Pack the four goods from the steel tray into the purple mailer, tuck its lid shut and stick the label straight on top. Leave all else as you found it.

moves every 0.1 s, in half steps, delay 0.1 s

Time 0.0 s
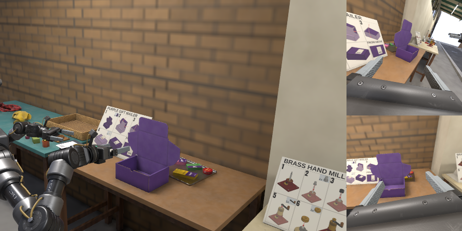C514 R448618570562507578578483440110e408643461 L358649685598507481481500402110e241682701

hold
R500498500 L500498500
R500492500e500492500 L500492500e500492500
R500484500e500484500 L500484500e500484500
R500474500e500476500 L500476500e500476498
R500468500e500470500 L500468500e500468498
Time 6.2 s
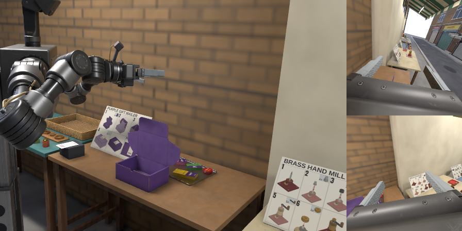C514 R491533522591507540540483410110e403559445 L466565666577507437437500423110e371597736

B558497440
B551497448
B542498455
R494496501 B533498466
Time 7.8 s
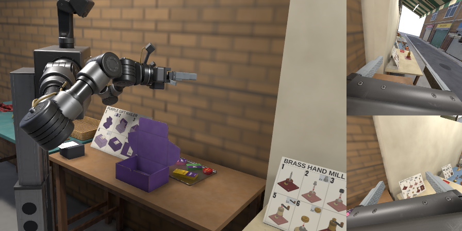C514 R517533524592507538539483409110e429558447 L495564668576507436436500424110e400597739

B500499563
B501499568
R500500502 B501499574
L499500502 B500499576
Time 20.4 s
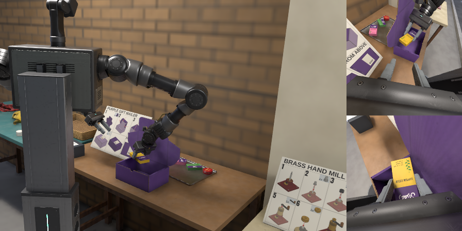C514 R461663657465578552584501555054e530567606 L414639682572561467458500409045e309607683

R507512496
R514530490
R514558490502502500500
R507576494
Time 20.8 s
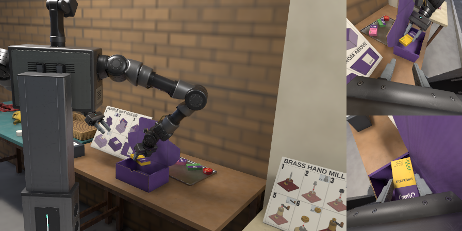C514 R463669656465578553584500554054e529570605 L414639683572561467458500409045e309607683

R500586498
R500580500
R500564500
R500546500
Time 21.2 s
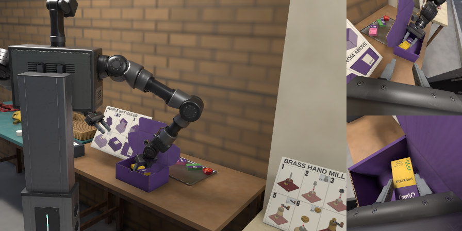C514 R463684655466577553584500554054e524582601 L414639682572561467458500409045e309607683

R500534498
R500528498
R500518498
hold
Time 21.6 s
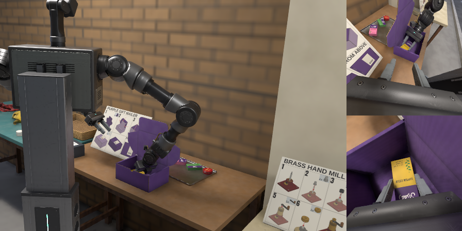C514 R463690655466577553584500554054e521586600 L414639682572561467458500409045e309607683

hold
hold
R500500500500500500514
hold
hold
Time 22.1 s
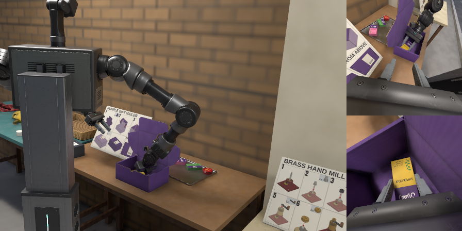C514 R463690655466578553584500554064e521586600 L414639683572561467458500409045e309607683

hold
R500488500
R500470500
R500442500
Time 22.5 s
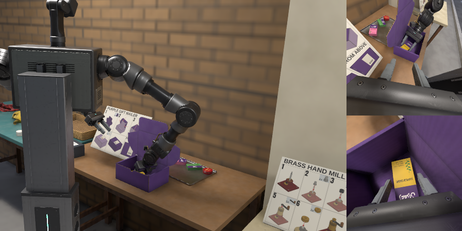C514 R464688655466577553584500554068e522585600 L414639683572561467458500409045e309607683

R498414500
R500398500
R501400498
R506420490
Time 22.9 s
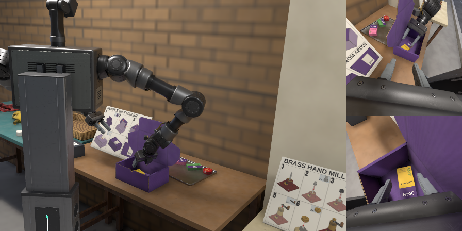C514 R464670655466578553584500554068e529571604 L414639682572561467458500409045e309607683

R513444478500500500500
R527464458
R541474434
R558478416
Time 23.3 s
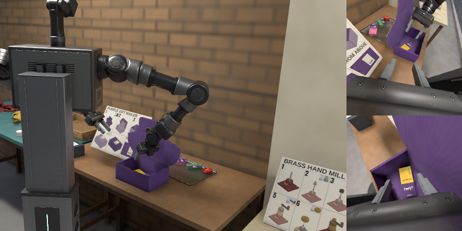C514 R468662648466578553584500554068e532560607 L414639683572561467458500409045e309607683

R570484407
R580490408500496498500
R588498413500492498500
R597506425500486498503
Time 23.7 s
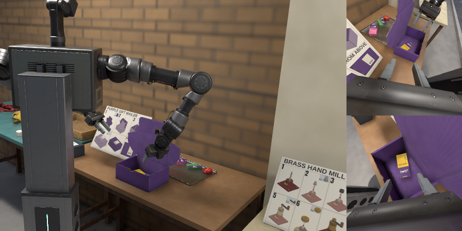C514 R483659631465578552583500556068e534551609 L414639682572561467458500409045e309607683

R601512434497480497500
R610518452497476497500
R613522474497476497500
R612526503499476496500
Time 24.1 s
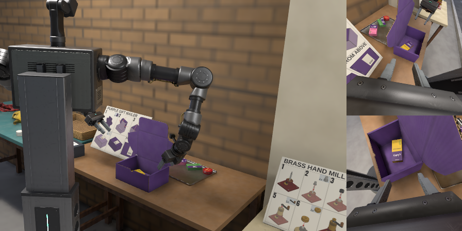C514 R503662621459579545574500567071e534548612 L414639682572561467458500409045e309607683

R603526534499476494500
R590526566497476495500
R573522587497478495500
R554518602497478495500
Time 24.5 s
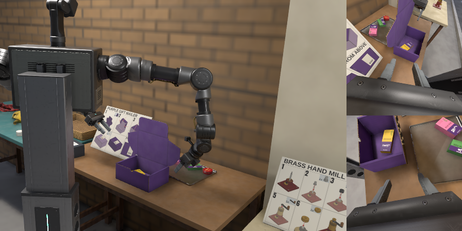C514 R521667632455581537562499578071e534549613 L414639682572561467459500409045e309607683

R539514610497476495500
R526510615497476495503
R517508617497476495500
R507506612497478495500
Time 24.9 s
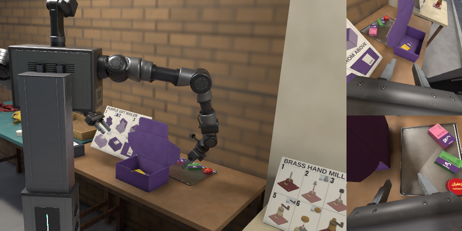C514 R527670653452583529549498587071e534552615 L414639682572561467459500409045e309607683

R500502601497480497500
R495502590497482497500
R490500577497484497500
R489500564496486499500
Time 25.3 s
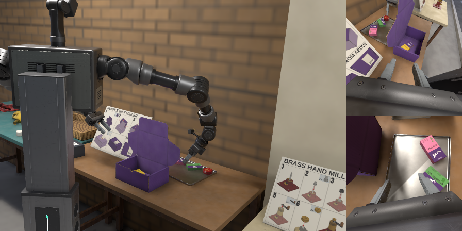C514 R527670672451584522538498592074e532564621 L414639682572561467459500409045e309607683

R489500556496488499500
R493500555498488499500
R490502560499488496500
R489500571499486496500
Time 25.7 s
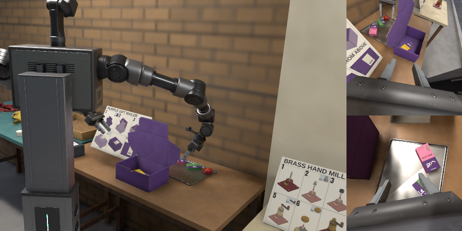C514 R525671682450585517531499595074e529566633 L414639683572561467459500409045e309607683

R483502580499484496500
R481502591499482496500
R474506597497480497500
R474510587497482497500
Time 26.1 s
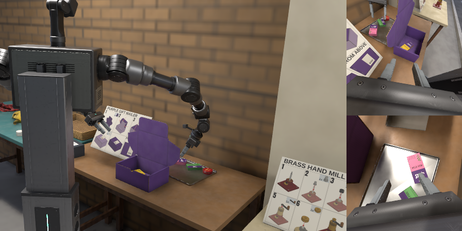C514 R521671699450586510519500598074e523568653 L414639682572561467459500409045e309607683

R478512563499486496500e457514578
R487512532500492498500e475506541
R495508514
R499504502
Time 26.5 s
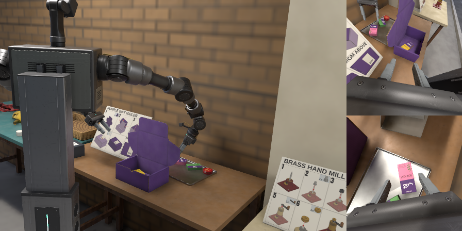C514 R518673708450586506513501599074e516570664 L414639683572561467458500409045e309607683

hold
hold
R496514501
R494528501
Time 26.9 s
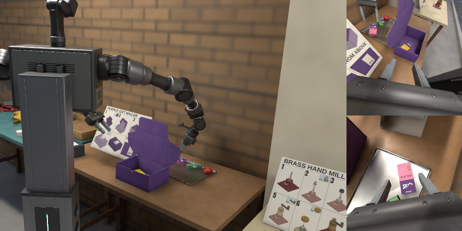C514 R518674708450586506513500599074e516571664 L414639683572561467458500409045e309607683

R492546502500502498500e480534509
R493554504e475540508
R488554503
R488548503
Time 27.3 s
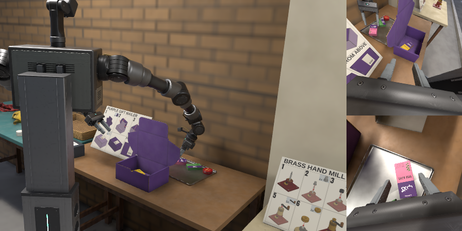C514 R516684708451587506513501599074e511578666 L414639682572561467458500409045e309607683

R490540500502502500500
R492532500
R496520501
R498508500500500500500
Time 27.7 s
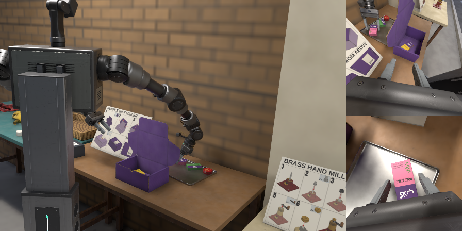C514 R515690709451587507514500599074e506586667 L414639683572561467458500409045e309607683

hold
R500500500500500500470
hold
hold
